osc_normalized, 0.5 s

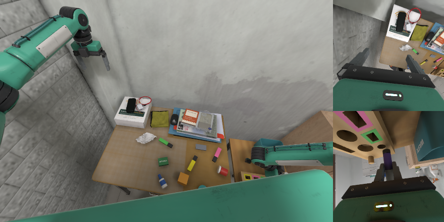R 232 -622 102, -36 -69 -63, 88 -47 0, 23. L 773 246 473, 1 1 -100, -20 -98 -1, 110. Base. Head -8 50. Camera 132 -13 859, 63 -9 -77, -15 -99 0

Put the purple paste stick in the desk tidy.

[-0.026, 0.025, -0.024, 0.000, 0.000, 0.000, 0.75, 0.000, 0.000, 0.000, 0.000, 0.000, 0.000, -1.00, 0.000, 0.000, 0.000, 0.000, 0.000]
